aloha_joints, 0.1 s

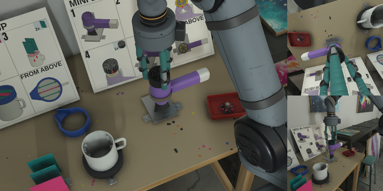R joints -31 21 29 101 -16 59 146, 558 150 171, -1 0 -100, -47 88 1, 57. Torso joints 799. Camera -67 371 938, 60 -16 -79, -38 -92 -9
[-0.547, 0.364, 0.515, 1.754, -0.271, 1.030, 2.555, 0.44, 0.799]

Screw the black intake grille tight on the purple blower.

[-0.551, 0.366, 0.516, 1.751, -0.271, 1.032, 2.573, 0.55, 0.799]
